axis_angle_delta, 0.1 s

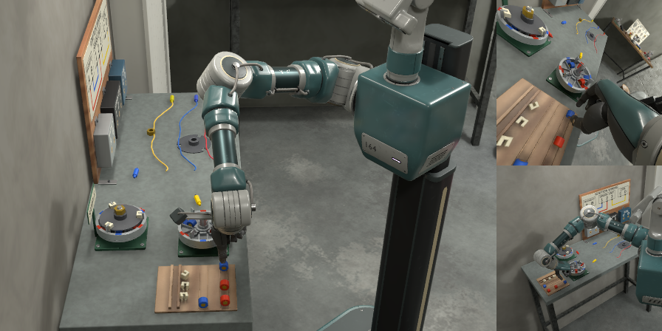R 518 -73 56, 0 0 -100, -60 -80 0, 10, tips 15 29 124, 15 64 125, 6 43 74, -10 40 66, -22 40 59. Base. Camera 1256 846 1063, -55 -62 -55, -75 66 1

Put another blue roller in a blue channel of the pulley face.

position: 0.0 0.1 -0.8; rotation: 0.14 0.12 0.98 0.2; gripper: 1.0; thumb: 0.0 0.0 0.0; index: 0.0 -0.1 0.0; middle: 0.0 0.0 0.0; ring: 0.0 0.0 0.0; little: 0.0 0.0 0.0
base: 0.0 0.0 0.0
